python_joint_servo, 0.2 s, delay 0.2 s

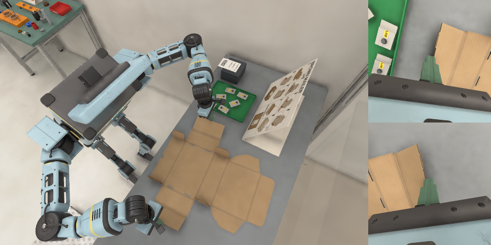R joints 119 47 -77 96 78 -88 40, 607 -257 871, 26 4 -96, 14 -99 0, 0. L joints 136 58 -97 115 83 -84 65, 527 293 871, 25 5 -97, 15 -99 -2, 0. Torso joints 297. Base. Camera 814 -254 1864, -34 39 -86, 82 56 -7
right.servo_j([2.083, 0.815, -1.339, 1.678, 1.362, -1.540, 0.698])
right.gripper.move(0.000)
left.servo_j([2.370, 1.020, -1.697, 2.003, 1.448, -1.474, 1.137])
left.gripper.move(0.000)
torso.move(0.297)
base.move(0.000, 0.000, 0.000)

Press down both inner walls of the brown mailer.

right.servo_j([2.080, 0.821, -1.318, 1.662, 1.375, -1.543, 0.669])
right.gripper.move(0.040)
left.servo_j([2.359, 1.041, -1.675, 1.958, 1.461, -1.465, 1.069])
